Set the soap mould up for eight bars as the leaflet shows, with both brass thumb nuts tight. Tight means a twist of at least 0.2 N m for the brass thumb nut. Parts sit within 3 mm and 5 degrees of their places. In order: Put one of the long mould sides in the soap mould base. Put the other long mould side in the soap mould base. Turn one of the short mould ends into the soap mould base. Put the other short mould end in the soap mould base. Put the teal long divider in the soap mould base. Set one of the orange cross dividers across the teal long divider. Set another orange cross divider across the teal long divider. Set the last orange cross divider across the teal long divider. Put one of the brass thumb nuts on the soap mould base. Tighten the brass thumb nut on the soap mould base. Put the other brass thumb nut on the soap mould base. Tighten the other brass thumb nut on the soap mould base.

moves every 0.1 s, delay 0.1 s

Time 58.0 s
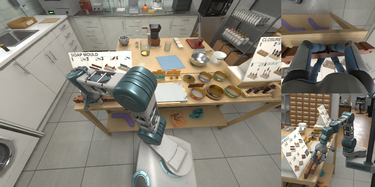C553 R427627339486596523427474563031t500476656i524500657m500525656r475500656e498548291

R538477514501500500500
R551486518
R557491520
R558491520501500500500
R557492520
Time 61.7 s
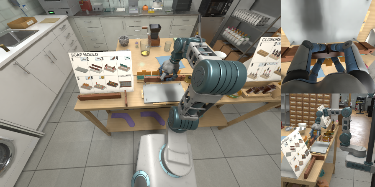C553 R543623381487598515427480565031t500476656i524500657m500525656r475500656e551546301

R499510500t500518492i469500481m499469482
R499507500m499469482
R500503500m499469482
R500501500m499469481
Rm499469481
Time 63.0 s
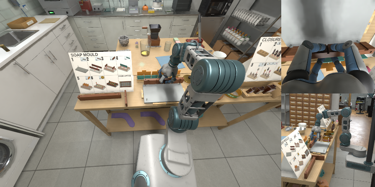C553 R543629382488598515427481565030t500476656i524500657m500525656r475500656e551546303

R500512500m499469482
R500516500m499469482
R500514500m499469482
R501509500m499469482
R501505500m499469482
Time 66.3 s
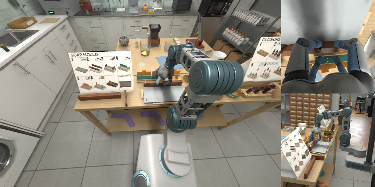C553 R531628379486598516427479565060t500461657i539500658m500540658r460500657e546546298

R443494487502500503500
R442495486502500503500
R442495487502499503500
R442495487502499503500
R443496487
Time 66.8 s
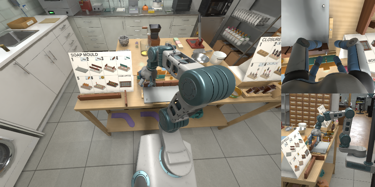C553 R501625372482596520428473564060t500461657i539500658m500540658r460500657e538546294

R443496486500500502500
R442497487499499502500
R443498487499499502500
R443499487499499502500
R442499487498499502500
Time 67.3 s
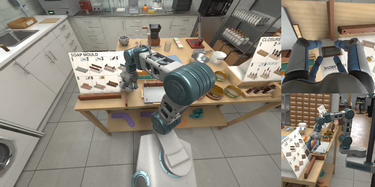C553 R470623364479596519428471563060t500461657i539500658m500540658r460500657e526546297

R442499487497499502500
R443500487497499502500
R443500487497499502500
R443500487497499502500
R445501488497499501500
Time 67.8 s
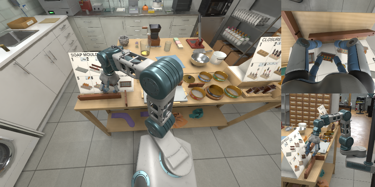C553 R439623357476596513428473564060t500461657i539500658m500540658r460500657e507548303

R451504489498499501500
R469510493
R488514497
R499510500500500501500
hold
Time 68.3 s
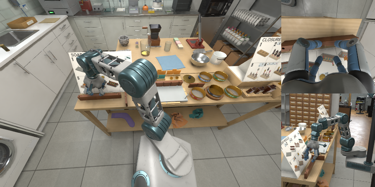C553 R422628353476596511428475564060t500461657i540500658m500540658r460500657e496552306

R501501500
hold
hold
hold
hold
R501508499
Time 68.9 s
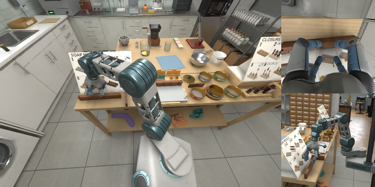C553 R422628353475596510428475564060t500461657i540500658m500540658r460500657e497551306

R501517497
R501521497
R501521498
R501520499
R500517500
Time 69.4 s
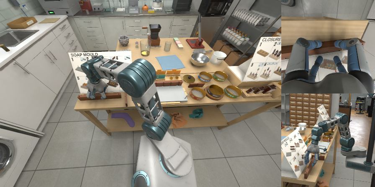C553 R423637352475596510428475564060t500461657i540500658m500540658r460500657e495552307

R500509500
hold
hold
hold
Rt500505500i494500500m500495500r505500500
hold
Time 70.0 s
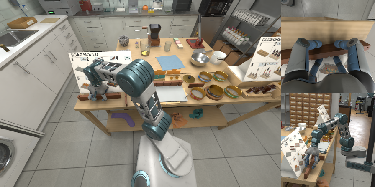C553 R423641352475596511428474564059t500461657i539500658m500539658r461500657e495553307

Rt500505500m500495500r505500500
Rt500505500i494500500m500495500r505500500
Rt500505500i494500500m500495500r505500500
Rt500505500i494500500m500495500r505500500
Rt500505500i494500500m500495500r505500500
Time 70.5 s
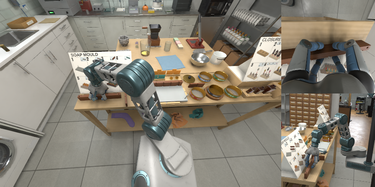C553 R423641352475596510428474564043t500470657i530500658m500531658r469500657e495553307

Rt500505500i494500500m500495500r505500500
Rt500505500i494500500m500495500r505500500
Rt500500499i500500499m500499500r502500500
Rt500508497i486500494m500487495r512500495
Rt500516492i474500486m500474487r525500487
R501499500t500523488i465500479m500466480r533500480
R501490500t500516492i474500486m500475486r525500487
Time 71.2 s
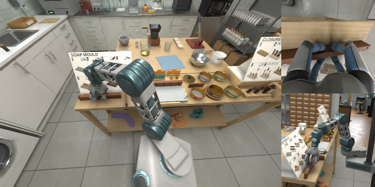C553 R423641352475596510428475564031t500476656i524500657m500525657r475500656e495553307

R500481500t500513494i477500488m500478489r522500489
R500474500t500514494i475500487m500476488r523500489
R502471500r523500488
R511469499t500516492i472500484m500473485r526500486
R522469499501501499500t500519491i469500482m500470483r529500484
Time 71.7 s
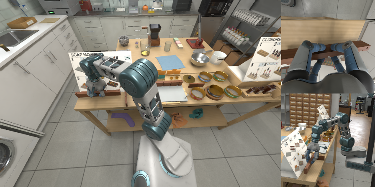C553 R425628352475596511428474564031t500476656i524500657m500525657r475500656e499550305

R539476498502501499500t500520489i468500480m500469481r531500482
R551485497503501498500t500519490
R559490497503501498500
R560491497503500497500
R560492497503500497500e540498473
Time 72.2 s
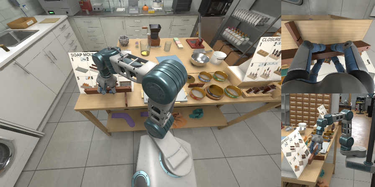C553 R450619351478596516428473564030t500476656i524500657m500525657r475500656e520546295

R560492496503501497500
R560492496502501497500
R561493498
R561494498
R561495498
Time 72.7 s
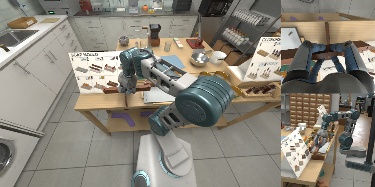C553 R482616350480596520428472563030t500476656i524500657m500525657r475500656e540549281

R561495497498500500500
R561496498496500500500
R562497498495500500500
R562497498495500501500
R561497498494500502500
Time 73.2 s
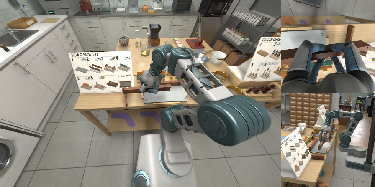C553 R514614349479597515428475565030t500476656i524500657m500525657r475500656e552552273

R561497498494499502500
R560498499494499502500
R557499498494500502500
R542506499495500502500
R525513500
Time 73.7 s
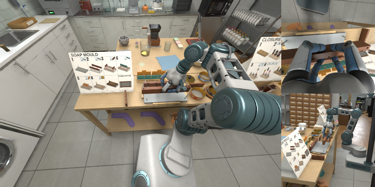C553 R543614348475597505428478566030t500476656i524500657m500525657r475500656e559548278

R509514500
R503511500
R500506500
R499503500
hold
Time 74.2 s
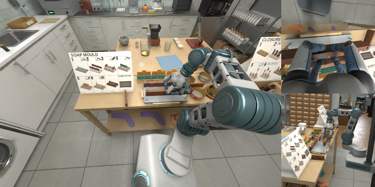C553 R545619348475597504428479566030t500476656i524500657m500525657r475500656e559548278

hold
hold
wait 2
R500501499
R501503499502501500500
R500505500
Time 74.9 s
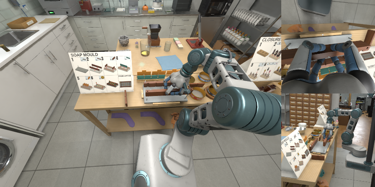C553 R545620347475597506429478566030t500476656i524500657m500525657r475500656e559548276

R500506500502500499500
R500509500
R500511499
R500510500
R500507500
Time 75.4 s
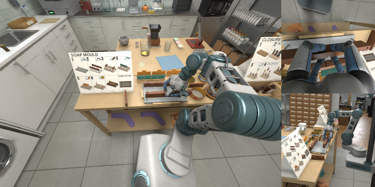C553 R545625348476597507428477566030t500476656i524500657m500525657r475500656e558549275

R500504500
R500502500
hold
hold
hold
hold
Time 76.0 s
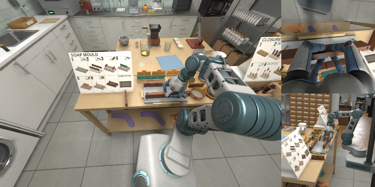C553 R545627348476597507428477566030t500476656i524500657m500525657r475500656e558549275

hold
R500503500
R500506500
R500508500
R501509500
R500512499
R500515499
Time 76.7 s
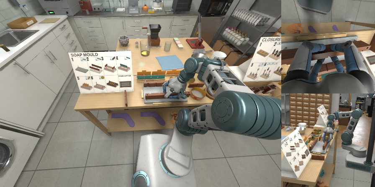C553 R545631348476597507428477566030t500476656i524500657m500525657r475500656e558549276

R500514499
R500509500
R500505500
hold
Rt500518491i468500481m501469481
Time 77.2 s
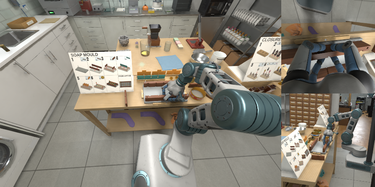C553 R545636348476597507428477566030t500476656i524500657m500525656r475500656e558549277

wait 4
Rt500488500i505500499m500506499r494500499
Rt500477506i514500504m500513504r487500504
R500501500t500476506m500513504r487500504
Rt500476504i514500503m500513503r487500503
Rt500478500i514500502m500514502r486500502
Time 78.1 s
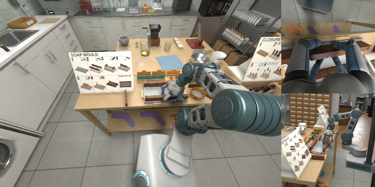C553 R545636348476597507428477566066t500452661i537500660m500537660r463500660e558549277

Rt500480499i514500502m500514502r486500502
Rt500481498i514500502m500514502r486500502
Rt500483497i514500501m500514501r486500501
Ri514500500m500514500r486500500
Ri514500500m500513500r486500500
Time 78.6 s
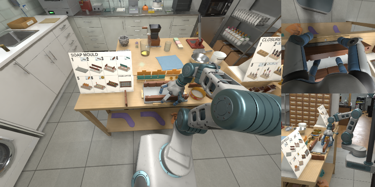C553 R545636348476597507428477566115t500423658i556500662m500557662r443500661e558549277

Rt500498499i514500499m500512499r486500499
Ri514500498m500510498r486500498
R500499500i514500498m500509498r486500498
R501490499i514500497m500509497r486500497
R502479500i514500497m500509498r486500497
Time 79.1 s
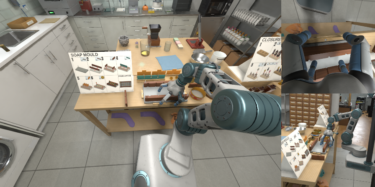C553 R545635347476597507428478566131t500421658i576500660m500572660r423500660e558549276

R507470504501498499500i514500496m500507498r486500496
R515468508503495496500i514500496r486500496
R530475516506490492500i514500495r486500495
R544482522508486488500i514500494r486500494
R551488526507484486500i513500494r487500494
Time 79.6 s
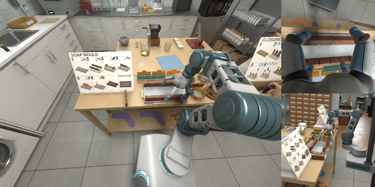C553 R558621354485598513418481554138t500421658i596500654m500578658r403500654e559549276

R553490527506483486500i513500493r487500493
R554492528504483487500i513500493r488500493
R555494528502483489500i511500493r490500494
R555498528498483491500i509500495r493500496
R555501529496482493500i507500496r495500497
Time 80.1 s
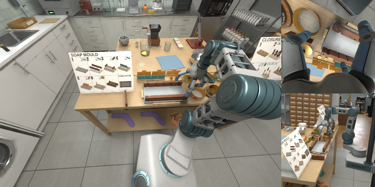C553 R586617368499599515403496525138t500421658i613500645m500579658r387500645e566546290

R555503530493482496500i505500497r496500498
R555506528492483498500i505500496r496500498
R548512525492485499500i506500496r496500498
R537517520494488500500r496500498
R521519511497493500500i504500498r495500497
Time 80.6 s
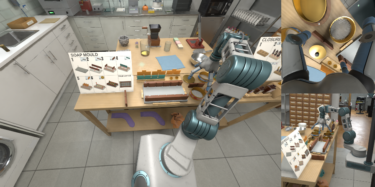C553 R611622381499600501400499496138t500421658i622500639m500579658r381500642e581552316

R508518504i502500498r495500496
R500511501
R499505501i502500497
Ri503500496
Ri504500496
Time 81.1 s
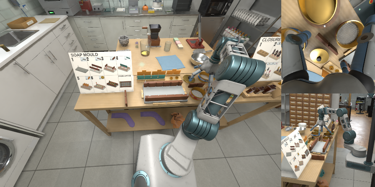C553 R613627383500600500400500494138t500421658i626500637m500579658r377500638e583553318

R500500500i502500498
Ri497500502
Ri498500502
Ri499500501
Ri499500501
hold
R500501500
R500508500
R500516500
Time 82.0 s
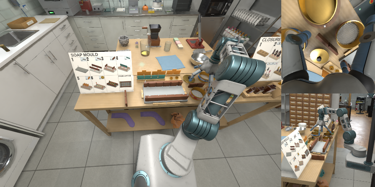C553 R614628383500600500400500494138t500421658i624500637m500579658r376500638e583554318

R499521500
R499522500
R500520500
R501516500
R500509500
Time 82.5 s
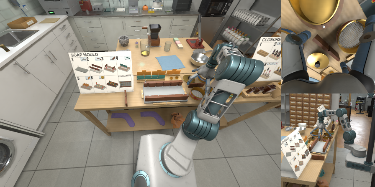C553 R613638383500600500400500494138t500421658i624500637m500579658r376500638e584555320

hold
R500500500
hold
Rt500510500m500492501
R500500500m500487502
hold
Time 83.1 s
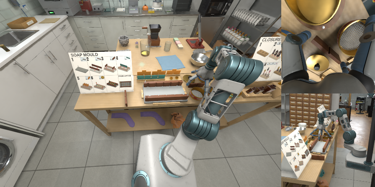C553 R613640383500600500400500494131t500426658i624500637m500576658r376500638e584555320

Rm500490501
Rt500502500m500492500
Rt500503500m500491500
Rt500505500
Rt500507500
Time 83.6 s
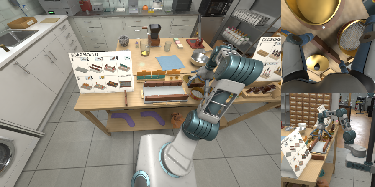C553 R613640383500600500400500494119t500430657i624500637m500567659r376500638e584555320

Rt500509500
Rt500510500
hold
hold
hold
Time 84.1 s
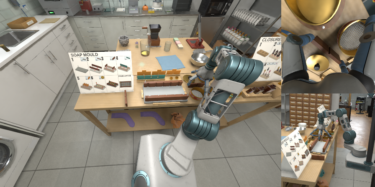C553 R613640383500600500400500494118t500433657i624500637m500570659r376500638e584555320

R500492500
R500483500
R500475500
R500471500
R500473500
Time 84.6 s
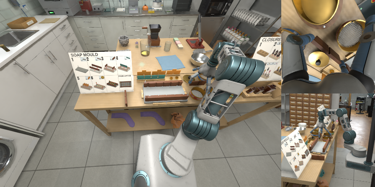C553 R613630383500600501400500494118t500433657i624500637m500570659r376500638e583554318

R500478500
R500487500
hold
hold
hold
Rt500498501i489500509r510500508
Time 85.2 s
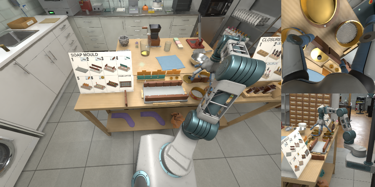C553 R613624383500600500400500494118t500433657i624500637m500570659r376500638e583553318

Rt500496501i488500509r512500509
Rt500496501i488500509r512500509
Rt500500501i487500508r513500508
Rt500505501i487500508r513500508
Rt500510500i487500507r513500507
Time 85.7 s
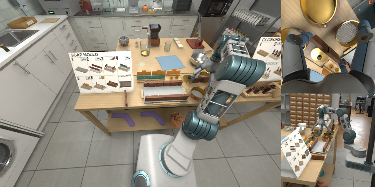C553 R613624383500600500400500494119t500427658i607500650m500565659r393500650e583553318

Rt500513499i487500507r513500507
Ri486500506r514500506
Rt500512498i486500505r514500505
Ri486500505r514500505
Rt500508499i486500504r514500504
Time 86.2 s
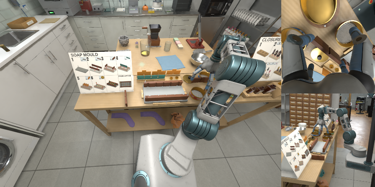C553 R613624383500600500400500494118t500435656i588500658m500571659r412500658e583553318

hold
R498498500
R493493499501498500500
R485488497502494499500
R470488493505486499500
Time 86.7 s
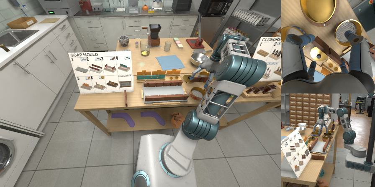C553 R610622382500600502401500490118t500435656i578500661m500571659r422500661e581552315

R455491490508479499500
R447492488509476498500
R444493488509475498500
R443494489507475497500
R444494488506475496500
